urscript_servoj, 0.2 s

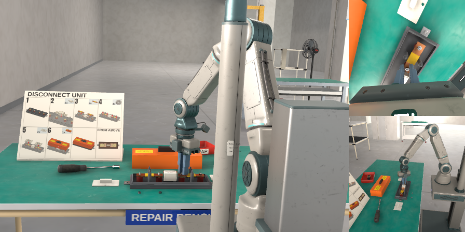R joints -2 21 24 121 -12 41 -86, 439 165 899, 0 0 -100, -86 -52 0, 13. Torso joints 469. Base. Camera -860 358 1339, 98 -12 -18, -11 -99 4
servoj([-0.0431, 0.3613, 0.4257, 2.1097, -0.2171, 0.7139, -1.5032])
rq_move(225)
set_torso([0.469])
set_base([0.000, 0.000, 0.0000])

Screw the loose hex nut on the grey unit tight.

servoj([0.0281, 0.3800, 0.5165, 2.1036, -0.2731, 0.7268, -1.8469])
set_base([0.000, 0.000, -0.0003])
